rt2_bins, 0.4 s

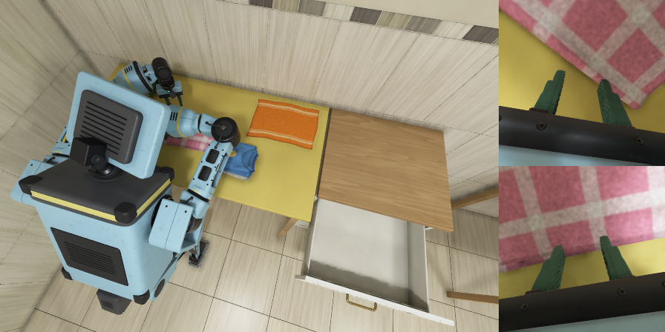R 455 2 888, 28 -1 -96, 6 -100 3, 47. L 622 60 905, -7 0 -100, -50 87 3, 44. Base. Camera -12 -512 1787, 41 12 -90, 27 -96 -1

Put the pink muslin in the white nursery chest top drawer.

0 127 131 116 128 128 128 147 126 108 108 125 129 73 145 128 128 128
